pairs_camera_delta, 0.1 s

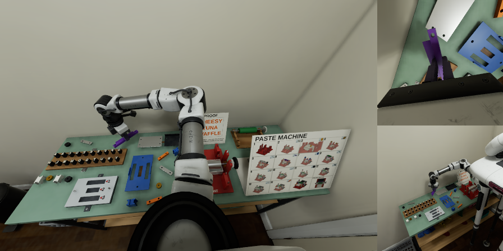R -340 66 683, -1 67 74, 75 49 -43, 13. Base. Camera 655, 0 -68 -73

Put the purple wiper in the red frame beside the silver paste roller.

position x=+60 y=-1 z=-17 rotation rx=-0.5 ry=-12.6 rz=-14.2 grip=-6 | base forward=+0 left=+0 turn_left=+0.0
